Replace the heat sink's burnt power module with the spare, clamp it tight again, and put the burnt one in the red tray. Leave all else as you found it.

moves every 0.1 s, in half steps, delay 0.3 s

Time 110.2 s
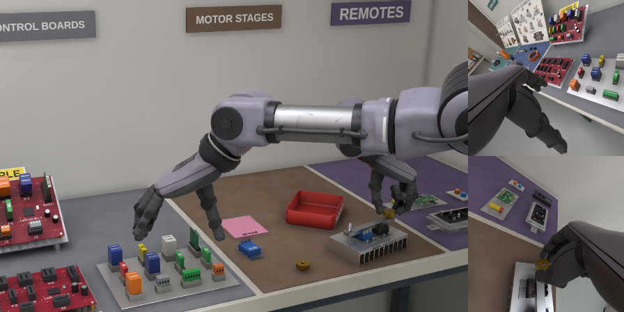C519 R584640581499600501598501520022t515528625i522564626m505566625r489540566l473538559e629569540 L483616497500600500599500483096t515512623i526395624m505394625r484394622l460398603e575552447

Rt502515496i499490497m500496497r500500498l500500498
R499500499500496500500t502522493i499488496m500493496r500500497
R499500499500480500500t502522493i499487496m500492496r500500497l500500497
R499500499500460500500r500500497
R499500499500428500500m500492497r500500497l500500498
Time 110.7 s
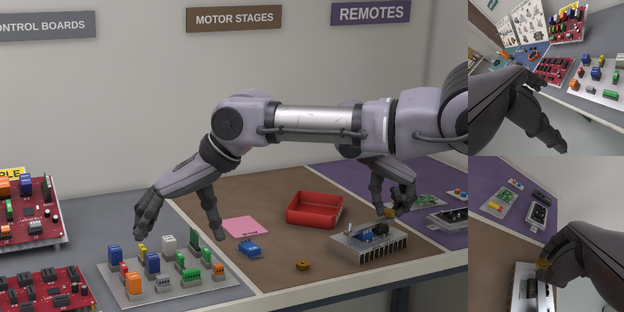C519 R584640581500600500598500520018t514529625i522562626m505563625r489540565l473538558e628569540 L483616497500600500599500483096t515512623i526395624m505394625r484394622l460398603e575552447

R499500499499400501500t502518495i499488497m500493498r500500497l500500498
R499500499499384501500t503519494i499487496m500492497r500500497l500500498
R499500499501382501500t503520494r500501497l500501498
R499500499501382501500l500501498
R499500499501382501500r500501498l500501498
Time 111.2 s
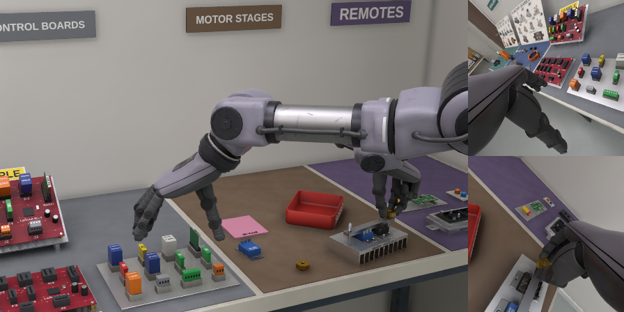C519 R584640581500600499571501570018t514530625i522562626m505563625r489540560l473538555e636570534 L483616497500600500599500483096t515512623i526395624m505394625r484394622l460398603e574552447

R499500499500380503500
R499500499500382503500
R499500499499382501500t502521493r500501499l500501499
R499500499499382501500
R499500499499392501500
